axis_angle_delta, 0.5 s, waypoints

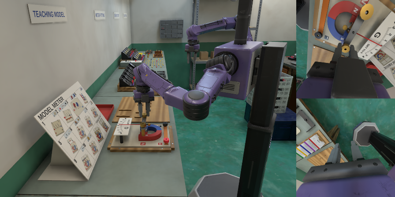R 420 -245 244, 0 0 -100, -97 -22 0, 35. L 370 417 102, 0 0 -100, 68 74 0, 25. Base. Camera -219 1217 558, 54 -77 -35, -82 -57 -2

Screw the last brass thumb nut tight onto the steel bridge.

right rotation: 0.37 0.92 0.11 0.1
left position: 0.0 0.0 0.0; gripper: 4.0
base: 0.0 0.0 0.0
